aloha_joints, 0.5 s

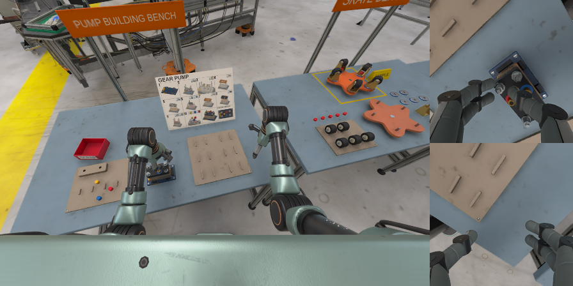R joints 21 -4 87 -3 -108 36, 523 -213 121, 0 0 -100, 81 -59 0, 69, tips 0 -44 146, 12 43 147, -12 43 146. L joints 6 2 102 5 -103 -26, 466 238 99, 9 -4 -99, -88 46 -10, 18, tips 0 18 146, 12 -17 146, -12 -17 147. Torso joints 886. Base. Head 0 56. Camera 125 0 777, 55 0 -83, 0 -100 0
[0.106, 0.037, 1.788, 0.083, -1.799, -0.456, 0.14, 0.000, 0.018, 0.146, 0.012, -0.017, 0.146, -0.012, -0.017, 0.147, 0.358, -0.064, 1.526, -0.058, -1.879, 0.630, 0.55, 0.000, -0.044, 0.146, 0.012, 0.043, 0.147, -0.012, 0.043, 0.146, 0.886, 0.000, 0.000, 0.000, -0.001, 0.981]

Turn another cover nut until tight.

[0.084, -0.050, 1.827, -0.099, -1.818, 0.418, 0.14, 0.000, 0.018, 0.146, 0.012, -0.016, 0.146, -0.012, -0.018, 0.146, 0.359, -0.064, 1.526, -0.058, -1.879, 0.630, 0.55, 0.000, -0.044, 0.146, 0.012, 0.043, 0.147, -0.012, 0.043, 0.146, 0.886, 0.000, 0.000, 0.000, 0.002, 0.981]
